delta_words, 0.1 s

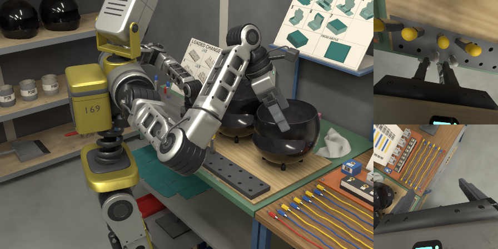R 224 468 931, 49 87 -9, -19 0 -98, 110. L 14 855 1513, 0 100 0, 60 0 -80, 36. Base. Camera 954, -1 47 88, 100 2 0

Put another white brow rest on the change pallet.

R right 0 L left 1 down 26 away 1 B500500500
